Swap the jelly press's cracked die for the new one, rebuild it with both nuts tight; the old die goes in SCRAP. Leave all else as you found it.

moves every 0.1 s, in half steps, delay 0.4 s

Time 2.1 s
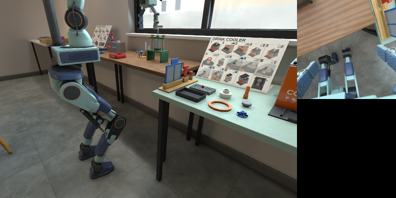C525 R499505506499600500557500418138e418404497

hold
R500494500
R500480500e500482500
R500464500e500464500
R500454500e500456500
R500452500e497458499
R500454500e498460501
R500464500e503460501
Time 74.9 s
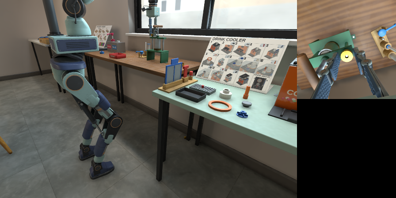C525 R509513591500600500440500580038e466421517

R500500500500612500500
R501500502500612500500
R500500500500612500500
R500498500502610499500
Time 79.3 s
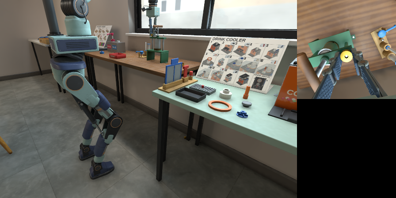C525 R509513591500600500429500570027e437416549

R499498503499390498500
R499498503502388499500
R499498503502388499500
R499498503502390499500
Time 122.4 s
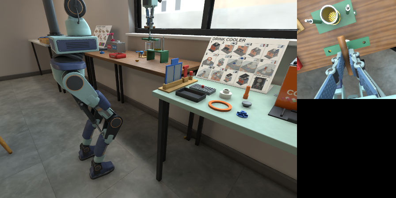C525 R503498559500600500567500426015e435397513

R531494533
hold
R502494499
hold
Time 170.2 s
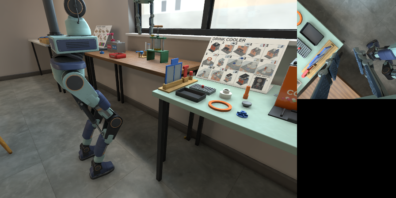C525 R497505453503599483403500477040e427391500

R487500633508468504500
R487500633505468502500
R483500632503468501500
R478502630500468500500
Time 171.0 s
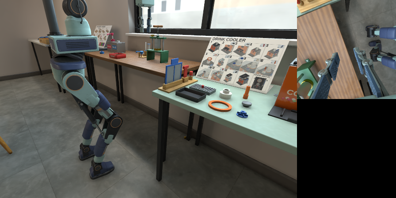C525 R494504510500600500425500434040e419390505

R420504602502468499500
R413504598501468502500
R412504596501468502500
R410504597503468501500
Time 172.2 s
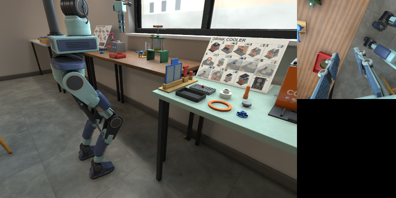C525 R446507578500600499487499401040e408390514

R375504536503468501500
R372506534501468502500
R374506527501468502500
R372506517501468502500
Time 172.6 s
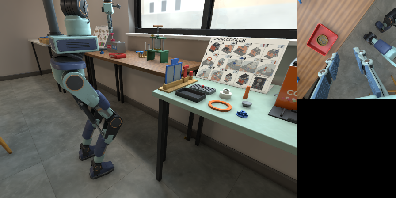C525 R420508591500600499512499401040e404391519

R368504502501468502500
R372506488501470502500e463506509
R371506475501468502500
R374506463501468502500
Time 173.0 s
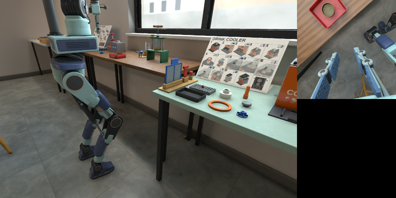C525 R393509599500600499535499406040e400392525

R380506457501470502500
R381506454500470500500
R393506458500474500500
R415504467501482502500
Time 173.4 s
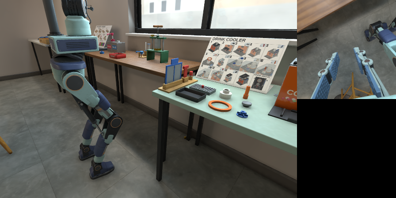C525 R365510597500600500557499418040e392394527

R447502479499490503500
R478500491
R496500500501498502500
hold
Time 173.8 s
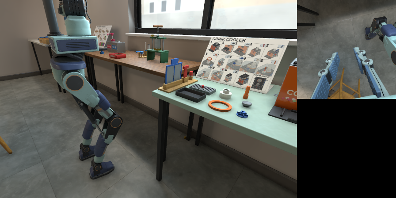C525 R339512587501600500573499432040e385395528

hold
R537500514500500500492
R574498528
R606494538500502500500
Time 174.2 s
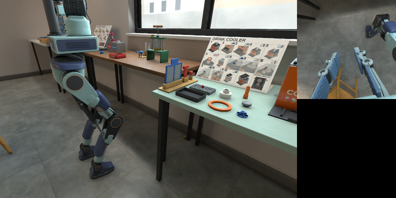C525 R332512585500600500577500436040e382396529

R615494541
R622494542500502500500
R624494542
R626496535499502498500
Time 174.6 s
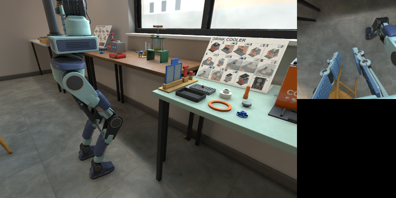C525 R340512588500600500577500436032e386395528

R629496525
R629496508
R629496491499502498500
R627498474
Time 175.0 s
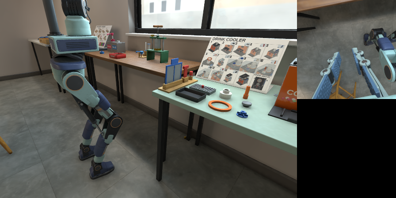C525 R366510596499600500576501435032e394393527

R623500463501502497500
R622500455
R622500451499502498500
R622500449
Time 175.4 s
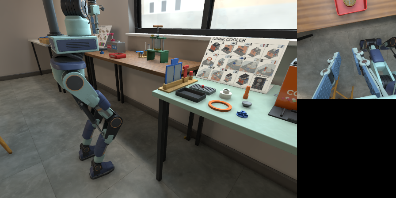C525 R394509599499600500575500434032e401392525

R620500449499502498500
R619500448
R619500446
R615500441499502498500
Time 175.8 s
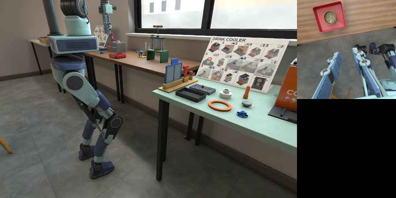C525 R421509589500600500574500433032e406390518

R610502434
R606502423499502498500
R599502415
R590502403499502498500
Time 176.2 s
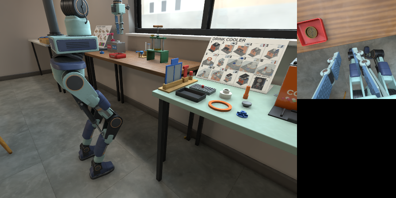C525 R447509578499600500574501432032e411390514

R582504399
R578504394
R575504396497502499500
R576502393
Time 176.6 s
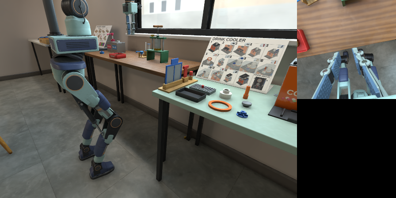C525 R470510561499600501573501431032e416390512

R576504393
R574504394499502498500
R575504391
R573506392499502498500
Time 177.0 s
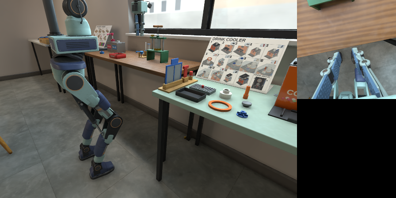C525 R487510539499600501572501431032e421391509

R571508393
R569510392497502499500
R566512390
R565516387499502498500
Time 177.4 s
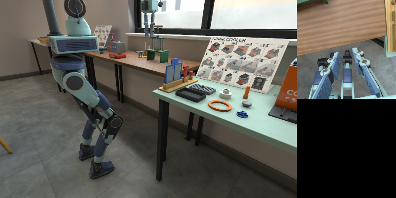C525 R503511515499600501571501430032e430393506

R562520385
R558524387499502498500
R555526394
R544528411
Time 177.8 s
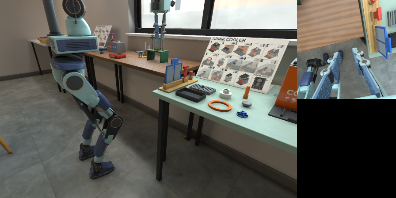C525 R518513492499600500570501429032e443399502

R531524435
R516514468
R505504492
hold
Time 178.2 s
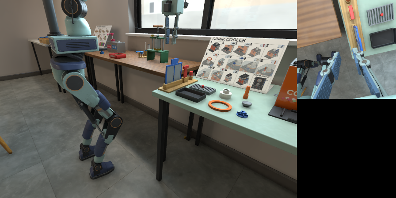C525 R531518467499600501570501428032e457408493

hold
R500524500
R500550500500502500500
R500566500
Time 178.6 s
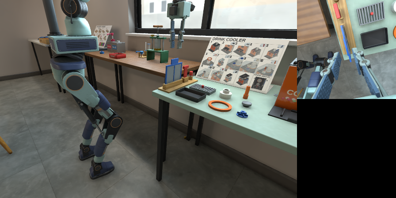C525 R535522459500600501569501428032e462413488

R500566500
R500554500
R500540500
R500526500
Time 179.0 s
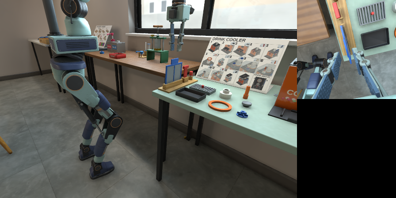C525 R535527459500600500569500428032e464415488

R500520500
R500512500
hold
hold
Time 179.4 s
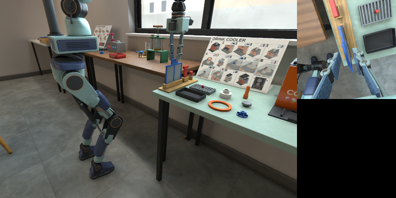C525 R535539459500600500569501428032e468419487

R500500500500502500468
hold
hold
hold
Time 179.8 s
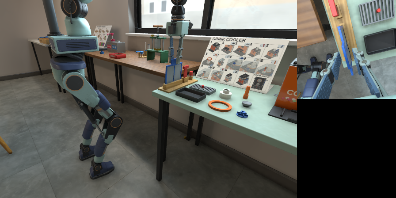C525 R535542459500600500569500428032e469421487

hold
hold
hold
hold
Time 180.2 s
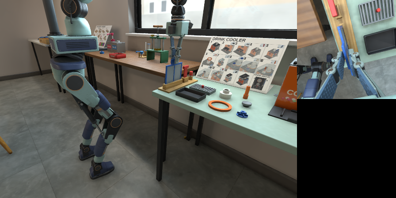C525 R535542459500600500568500427007e469421487

R500498500
R500492500
R500484500
R500478500
R500474500
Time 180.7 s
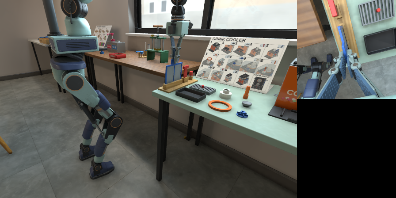C525 R535542459500600500568500427005e469421487

R500472500
R500470500
R500470500
R500472500
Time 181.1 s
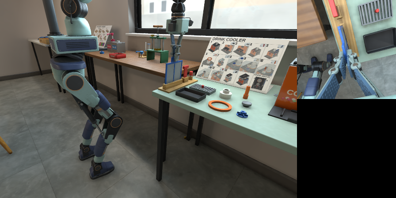C525 R535538459500600500568500427005e468419487

R499484498
R499494498
hold
hold
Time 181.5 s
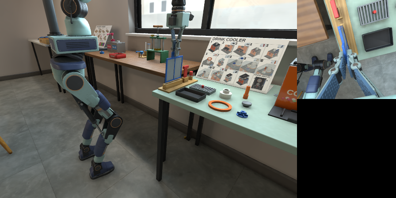C525 R535532459500600500568500427005e466417487

R500486500
R501470502500498500500
R496456506500494500500
R490452514500490500500
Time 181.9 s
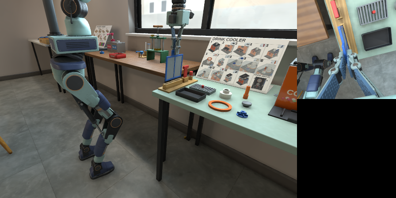C525 R535530459500600500568500427005e465416487

R478454540500476500500e464466524
R463458567498462501500
R453472586498454501500
R448486591501452502500
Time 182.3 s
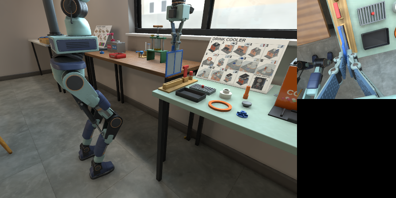C525 R534523459500600500570500429005e462413488

R449496593501450502500
R447498594501450502500
R446500597500450500500
R447500594500450500500
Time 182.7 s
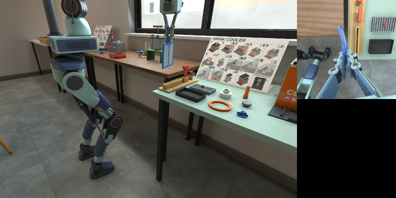C525 R526516474501600499588499452005e453405494

R447500594501450502500
R447500594501450502500
R446500597501450502500
R446498597501450502500
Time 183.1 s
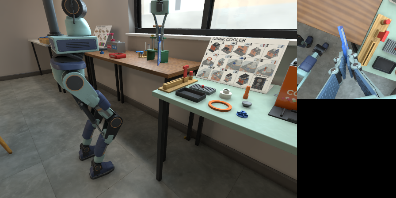C525 R515516495501600500599499488005e442398498

R446500597500450500500
R448500591500454500500
R453500581503466501500
R462500565503478501500
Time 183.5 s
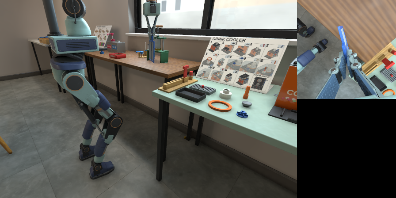C525 R503516515500600500597500526005e434394502

R480500537501488502500
R494500513
hold
hold
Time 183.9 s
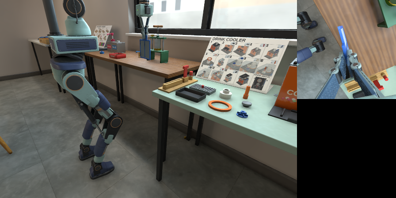C525 R493516534500600500585500553005e429393505

hold
B494498500
B483495500
B471491500
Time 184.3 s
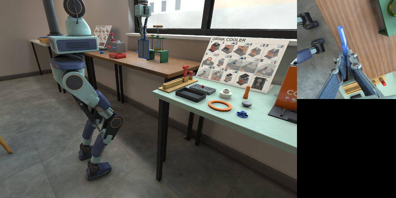C525 R491516537500600500583500556005e428393506

B460487500
B451484500
B445482500
B440481500
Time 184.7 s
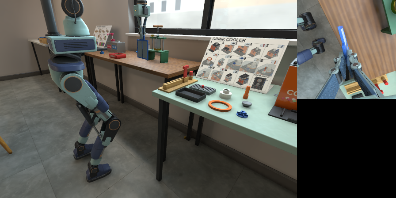C525 R488516534499600499583501556005e426393504

B440481501
B441481501
B445482500
B450484500
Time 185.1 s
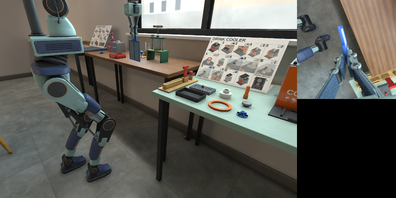C525 R474516515500600500583501556005e413393487

B458486500
B468489500
B480494500
B491498500
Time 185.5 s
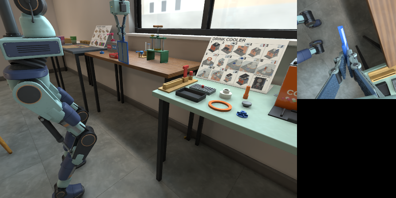C525 R458516494500600500583500556005e397393465

hold
hold
hold
hold
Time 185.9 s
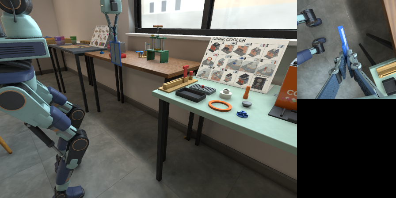C525 R450515483500600500583500556005e388393453

hold
R500502500
R500506500e500506500
R500514500e500514500
R500520500e500522500
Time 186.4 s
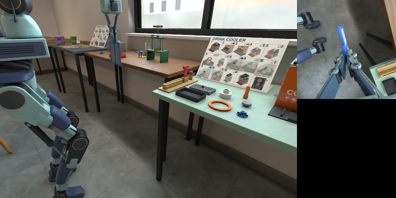C525 R450516484500600500583500556005e388393453

R500528500e498530501
R500534500e497536499
R500540500e500540500
R500548500e504542500
